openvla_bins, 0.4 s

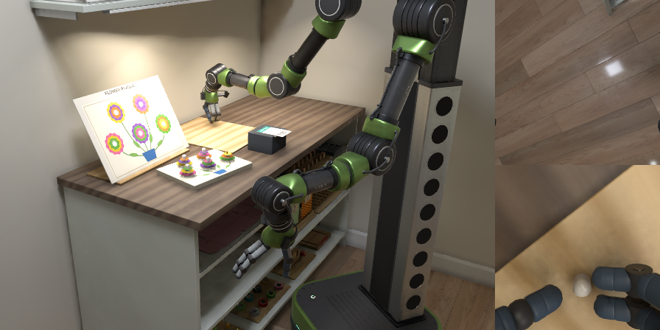R -163 -199 2340, -1 92 39, 47 35 -81, 21, tips 0 -19 129, 12 19 131, -12 18 131. L 40 275 1348, -35 87 35, 86 14 50, 126, tips 0 75 145, 12 -74 147, -12 -74 147. Base. Camera 1538, 1 -92 -39

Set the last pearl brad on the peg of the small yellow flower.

128 132 130 128 128 128 42 128 128 128 128 128 128 128 128 128 128 128 128 128 128 128 255 128 128 128 128 128 128 128 128 128 128 128 128
